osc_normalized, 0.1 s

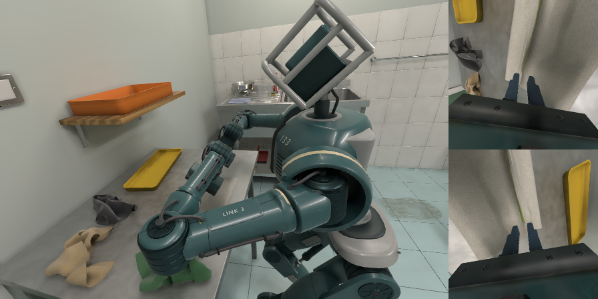R 420 -89 888, 55 0 -83, 83 -2 55, 18. L 422 84 887, 55 0 -83, -83 1 -55, 18. Base. Camera 121 606 1330, 28 -86 -42, -96 -26 -10

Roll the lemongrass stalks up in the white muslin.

[-0.002, 0.001, 0.004, 0.001, 0.025, 0.001, 0.67, -0.001, 0.000, 0.006, 0.001, 0.022, -0.001, 0.67, 0.000, 0.000, 0.000]
